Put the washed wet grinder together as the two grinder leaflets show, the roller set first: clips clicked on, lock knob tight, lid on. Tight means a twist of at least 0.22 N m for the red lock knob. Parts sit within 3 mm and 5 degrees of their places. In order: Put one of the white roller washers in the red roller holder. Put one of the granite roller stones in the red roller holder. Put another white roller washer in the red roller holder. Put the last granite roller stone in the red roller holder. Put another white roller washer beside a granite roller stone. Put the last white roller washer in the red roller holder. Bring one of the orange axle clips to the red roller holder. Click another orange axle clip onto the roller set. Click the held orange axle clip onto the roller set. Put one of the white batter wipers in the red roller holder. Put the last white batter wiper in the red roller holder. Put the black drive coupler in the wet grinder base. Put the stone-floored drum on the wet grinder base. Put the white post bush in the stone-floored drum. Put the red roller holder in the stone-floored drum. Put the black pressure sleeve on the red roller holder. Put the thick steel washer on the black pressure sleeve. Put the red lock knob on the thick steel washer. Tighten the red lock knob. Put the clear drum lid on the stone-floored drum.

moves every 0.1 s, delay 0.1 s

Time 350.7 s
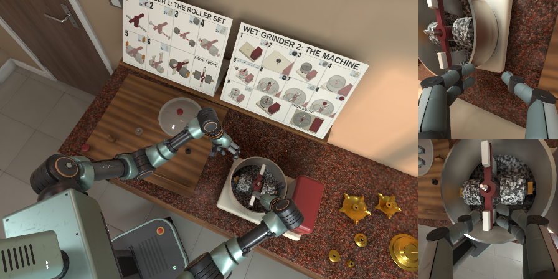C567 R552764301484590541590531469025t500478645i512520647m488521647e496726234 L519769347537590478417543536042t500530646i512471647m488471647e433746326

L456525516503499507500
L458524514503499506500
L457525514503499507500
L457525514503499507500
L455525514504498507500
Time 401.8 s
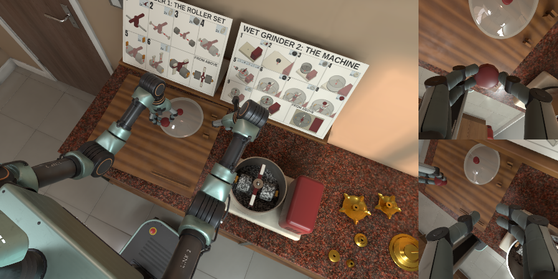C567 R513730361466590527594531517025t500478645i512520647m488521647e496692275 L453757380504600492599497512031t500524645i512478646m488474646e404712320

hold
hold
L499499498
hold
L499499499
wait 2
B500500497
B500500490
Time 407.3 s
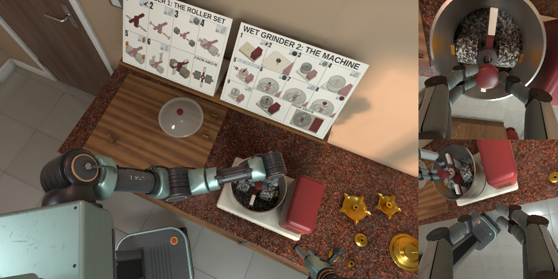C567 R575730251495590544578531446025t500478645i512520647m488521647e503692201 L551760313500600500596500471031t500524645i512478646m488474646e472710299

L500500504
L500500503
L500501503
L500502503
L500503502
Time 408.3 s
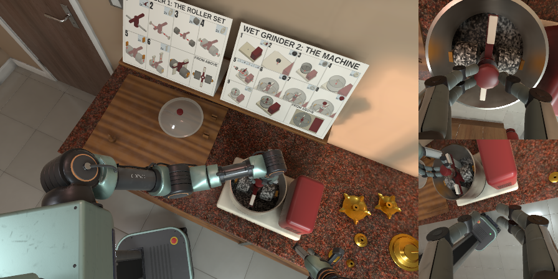C567 R575730251495590544578531446025t500478645i512520647m488521647e503692201 L552764316500600500596500471031t500524645i512478646m488474646e473708301

hold
L498501499
hold
hold
L499501499500522500500t500471487i500519493m500526490
L499501498500544500500t500470487i500520493
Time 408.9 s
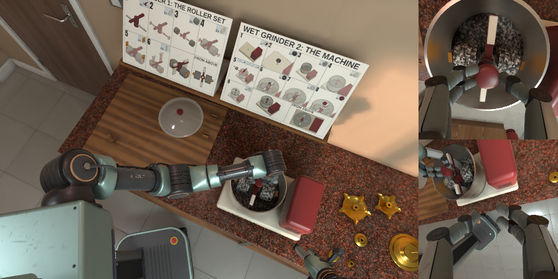C567 R575730251495590544578531446025t500478645i512520647m488521647e503692201 L552765316500600500594500467031t500524645i512478646m488475646e473708301

L499501498500552500500t500470486
L498501498500553500500m500527490
L498501498500552500500
L498501498500553500500
L497501498500553500500
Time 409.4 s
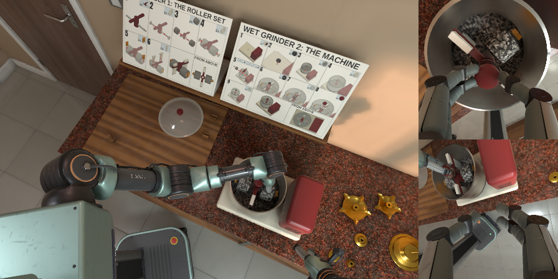C567 R575730251495590544578531446025t500478645i512520647m488521647e503692201 L552765315500600500527500404030t500524645i512478646m488475646e473708301

L497501499500552500500
L497501499500553500500
L497501499500554500500
L497501500500553500500
L497501500500554500500
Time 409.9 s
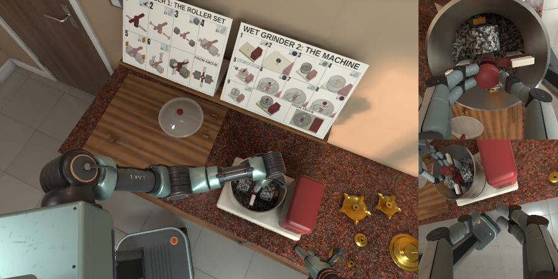C567 R575730251495590544578531446025t500478645i512520647m488521647e503692201 L552765314501600500434500425030t500524645i512478646m488475646e473709300

L497501500500553500500
L497501501501553500500
L497501501501552500500
L498501501501553501500
L498501501500553501500
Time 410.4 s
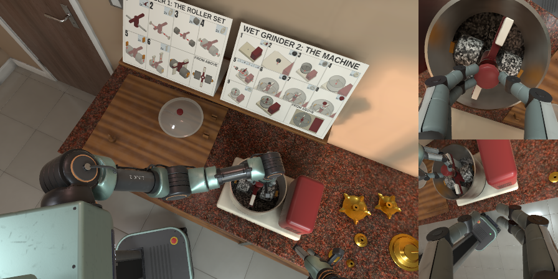C567 R575730251495590544578531446025t500478645i512520647m488521647e503692201 L551765315501600500401501513030t500524645i512478646m488475646e472710300

L498501502500553500500
L499501502500554500500
L499501501501553500500
L499501501501552500500
L500501501500552500500
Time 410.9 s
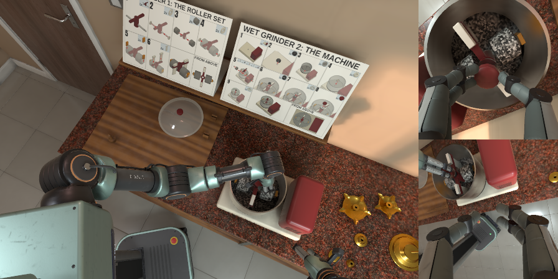C567 R575729251495590544578531446025t500478645i512520647m488521647e504692201 L550765315501600500456500590030t500524645i512478646m488475646e472710301

L500501501500554500500
L500501501501552500500
L500501501501553500500
L500501500501552500500
L500501500500553500500
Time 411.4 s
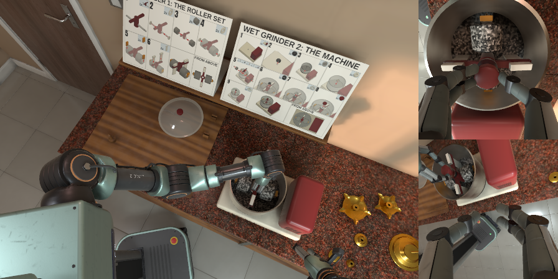C567 R575730251495590544578531446025t500478645i512520647m488521647e504692201 L551765316500600500550500586030t500524645i512478646m488475646e472709301

L500501500500550500500
L500501499501532500500
hold
hold
hold
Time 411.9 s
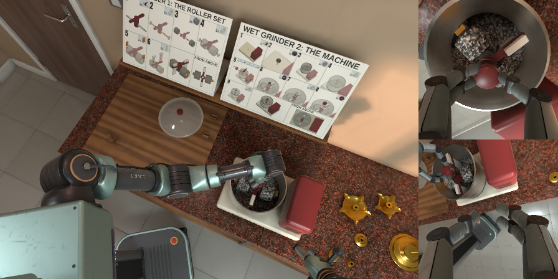C567 R575730251495590544578531446025t500478645i512520647m488521647e503692201 L551765316500600500589500545030t500524645i512478646m488475646e473709301

L499499500
hold
hold
hold
L499499499500500500500
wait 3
Lt500478492i500514496m500520494
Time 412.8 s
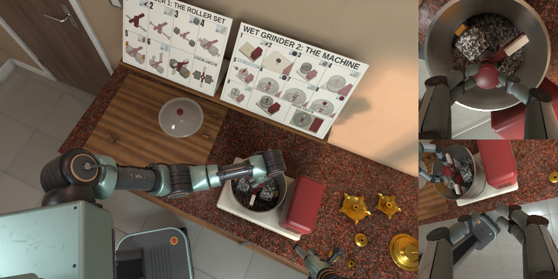C567 R575730251495590544578531446025t500478645i512520647m488521647e503692201 L551765316500600500589500545031t500524645i512478646m488474646e473708301

Lt500493498i500504499m500506499
Lt500501500i500499500m500499500
Lt500502500i500498500m500498500
Lt500503500i500497500m500497500
Lt500504500i500495500m500496500
Lt500505500i500494500m500495500
Lm500498500
L498498500
hold
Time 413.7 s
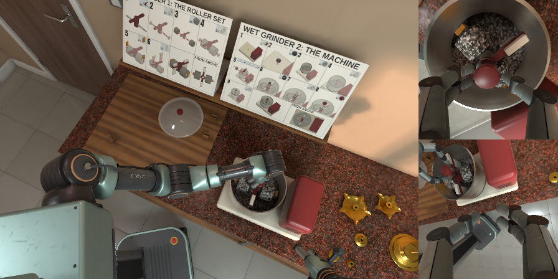C567 R576730251495590544578531446025t500478645i512520647m488521647e503692201 L551765316500600500589500545045t500531646i512470646m488468647e473709301

L498499500500495500500
L498500499500476499500
L498501499500456499500
L498501499500448500500
L497500498500446500500
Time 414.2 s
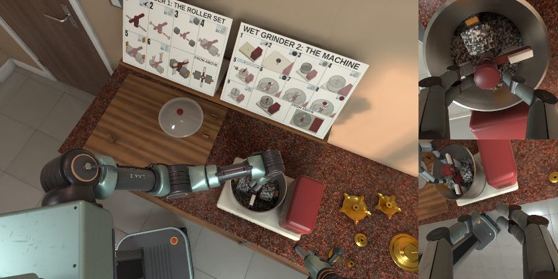C567 R575730251495590544578531446025t500478645i512520647m488521647e503692201 L551766316500600500560500580046t500532646i512469646m488469647e472709301

L498499498500447500500
L498499498499447500500
L498498498500447500500
L498499498500446500500
L499499498500447500500
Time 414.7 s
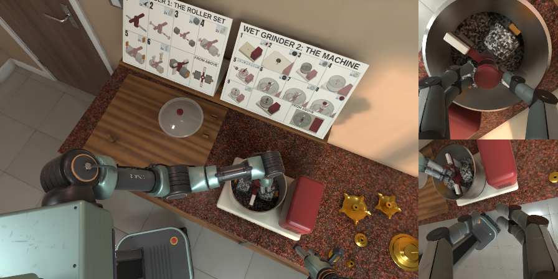C567 R575730251495590544578531446025t500478645i512520647m488521647e503692201 L551766315500600500464500593046t500532646i512469646m488469647e472709301

L499499498500447500500
L499499498500447499500
L499499498500448499500
L500498498500447500500
L500498499499446500500
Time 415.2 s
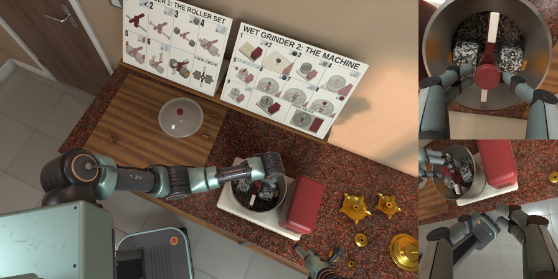C567 R575730251495590544578531446025t500478645i512520647m488521647e503692201 L551766315500600500402500520046t500532646i512469646m488469647e472710300

L500499499499447500500
L500499499500446500500
L500498499500446500500
L500498500500446499500
L500499501500446500500
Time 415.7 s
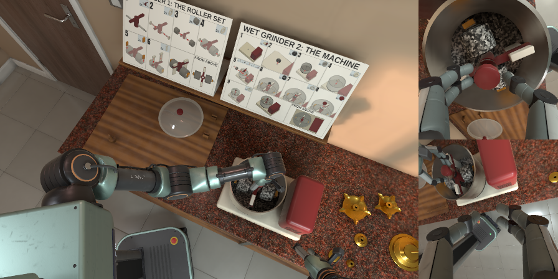C567 R576730251495590544578531446025t500478645i512520647m488521647e503692201 L551766315500600500432500427046t500532646i512469646m488469647e473709300

L500499501500446500500
L500498500500446500500
L499499500500447500500
L499499501500446500500
L499499501500446500500
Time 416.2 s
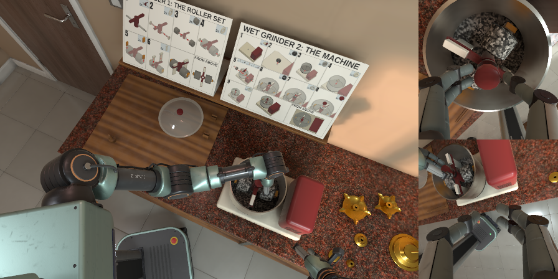C567 R576730251495590544578531446025t500478645i512520647m488521647e503692201 L552766315500600500526500403046t500532646i512469646m488469647e473708301

L498499501500446500500
L498499501500447500500
L498499501500446500500
L498498500500451500500
L498498500500471500500
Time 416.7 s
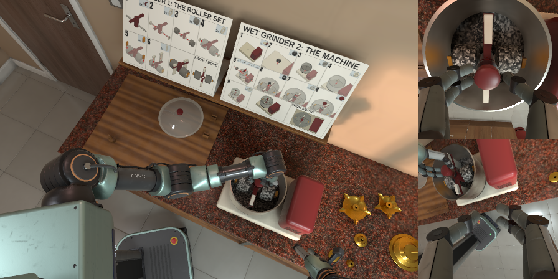C567 R575730251495590544578531446025t500478645i512520647m488521647e503692201 L552766316500600500596500470046t500532646i512469646m488469647e473708301

hold
hold
Lt500499500
Lt500495500i500504500m500505500
hold
Lt500495500i500504500m500505500
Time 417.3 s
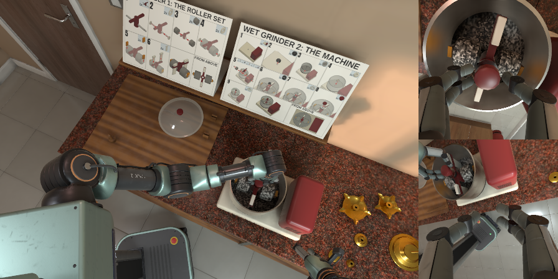C567 R576730251495590544578531446025t500478645i512520647m488521647e503692201 L552766316500600500599500486041t500529646i512471646m488471647e473708301

Lt500495500i500504500m500505500
Lt500499500i500504500m500499500
Li500504501m500499500
Li500504501
Lt500492498i500504499m500506499
Lt500482494i500511496m500514496
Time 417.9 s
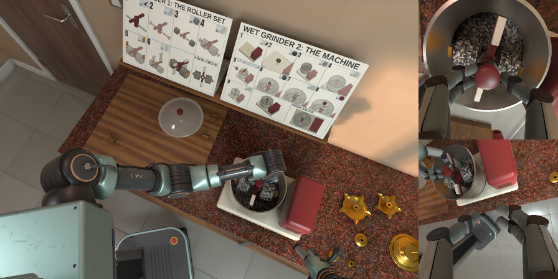C567 R575730251495590544578531446025t500478645i512520647m488521647e503692201 L552766316500600500599500486035t500526646i512476647m488473647e473708301

Lt500480493i500512495m500515496
L499499499500514500500t500479492i500514495m500516495
L499499498500536500500t500478491i500515495m500517495
L499499498501549500500
L499499498501553499500
L498499498500554500500
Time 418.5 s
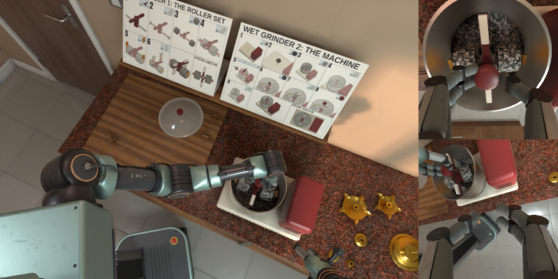C567 R576730251495590544578531446025t500478645i512520647m488521647e503692201 L552766316500600500588500453031t500524645i512477646m488474646e473708301

L498499498500554500500
L498499498500553500500t500477491i500517494m500518494
L497499499500554500500t500479492i500516495m500517495
L497499499500554500500
L497499499500553500500t500477491i500517494m500518495
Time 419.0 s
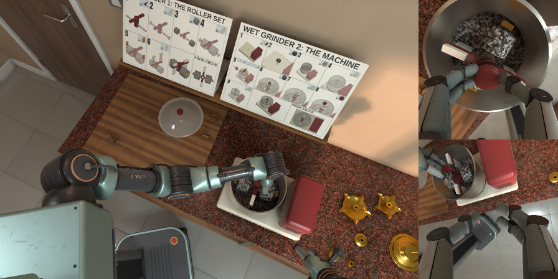C567 R576730251495590544578531446025t500478645i512520647m488521647e503692201 L552766315500600500496500400031t500524645i512477646m488474646e473708300

L497499499500554500500t500474489i500519493m500521493
L497499500500554500500t500471487i500522492m500523492
L497499500500553500500t500470486i500523491m500524492
L497499501500553500500t500473488i500520492m500522493
L498499501500554500500t500470486i500523491m500524492
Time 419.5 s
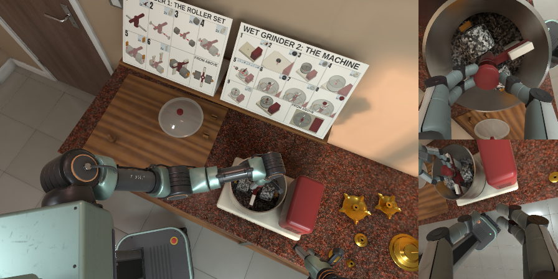C567 R575730251495590544578531446025t500478645i512520647m488521647e503692201 L551766314500600500413500450031t500524645i512477646m488474646e472709300

L498499501500553500500t500473488i500520492m500522493
L498499501500553500500t500470486i500522491m500524492
L498499501500554500500
L499499501500554500500t500476490i500518494m500519494
L499499501500553500500t500479492i500515495m500517495
